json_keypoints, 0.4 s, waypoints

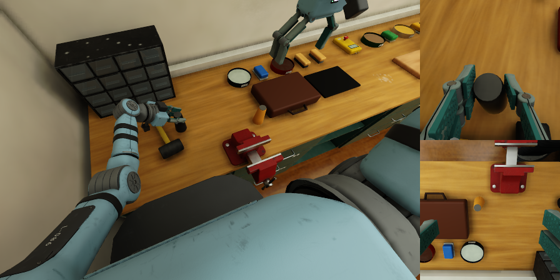R 378 -386 430, 0 0 -100, 0 100 0, 120. L 543 -67 127, 24 -67 -70, -97 -24 -10, 37. Camera 82 -25 691, 47 -19 -87, -37 -93 0
{"right": {"points": [377.5, -386.1, 549.6, 377.5, -456.2, 429.6, 377.5, -316.2, 429.5]}, "left": {"points": [514.5, 13.4, 211.1, 515.7, -74.0, 124.1, 571.0, -60.0, 129.7]}}

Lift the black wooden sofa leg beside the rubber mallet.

{"right": {"points": [377.9, -385.9, 549.5, 377.9, -455.9, 429.5, 377.9, -315.9, 429.5]}, "left": {"points": [512.7, -5.2, 175.8, 517.2, -91.4, 89.1, 563.8, -80.4, 93.9]}}
